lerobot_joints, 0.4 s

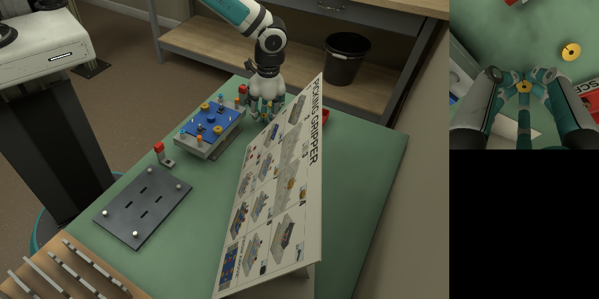R joints -56 66 61 0 52 27, 447 568 31, 0 0 -100, 88 48 0, 18, tips 0 -17 146, 16 -6 147, 10 14 146, -10 14 146, -16 -5 146. Torso joints 775. Base. Camera 961 76 636, -56 38 -73, 58 82 -2
{"j1.pos": -55.6, "j2.pos": 66.1, "j3.pos": 61.3, "j4.pos": 0.3, "j5.pos": 52.3, "j6.pos": 26.6, "grip.pos": 12, "thumb_x.pos": 0.0, "thumb_y.pos": -17.2, "thumb_z.pos": 145.9, "index_x.pos": 16.3, "index_y.pos": -6.0, "index_z.pos": 146.6, "middle_x.pos": 10.0, "middle_y.pos": 14.4, "middle_z.pos": 145.8, "ring_x.pos": -9.9, "ring_y.pos": 13.7, "ring_z.pos": 146.3, "little_x.pos": -16.4, "little_y.pos": -5.2, "little_z.pos": 146.1, "t1.pos": 774.7, "forward.pos": 0.0, "left.pos": 0.0, "turn_left.pos": 0.0}

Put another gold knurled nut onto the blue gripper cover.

{"j1.pos": -54.4, "j2.pos": 54.5, "j3.pos": 71.1, "j4.pos": 0.5, "j5.pos": 54.2, "j6.pos": -7.9, "grip.pos": 2, "thumb_x.pos": 0.0, "thumb_y.pos": -3.0, "thumb_z.pos": 137.5, "index_x.pos": -4.7, "index_y.pos": 3.0, "index_z.pos": 132.7, "middle_x.pos": -2.3, "middle_y.pos": -3.8, "middle_z.pos": 132.7, "ring_x.pos": 2.6, "ring_y.pos": -4.4, "ring_z.pos": 132.2, "little_x.pos": 4.6, "little_y.pos": -0.2, "little_z.pos": 133.1, "t1.pos": 774.6, "forward.pos": 0.1, "left.pos": 0.0, "turn_left.pos": 0.0}
